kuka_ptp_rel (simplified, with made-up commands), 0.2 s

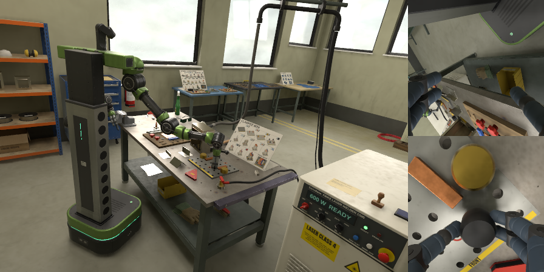R joints 85 42 51 39 -101 82, 203 -822 803, 0 0 -100, -95 -32 0, 35, tips 0 -26 144, 12 26 146, -12 28 146. L joints 0 -26 142 17 -103 -130, 251 96 863, -31 -66 -69, 68 35 -64, 89, tips 0 54 145, 12 -53 147, -12 -53 147. Torso joints 558. Base. Camera -1273 -1316 1617, 86 35 -36, 41 -91 10

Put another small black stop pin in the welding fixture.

R: PTP_REL {A1 -0.49, A2 0.45, A3 -1.72, A4 -0.76, A5 0.96, A6 -0.19}
R: GRIP(20.4)
L: GRIP(89.3)
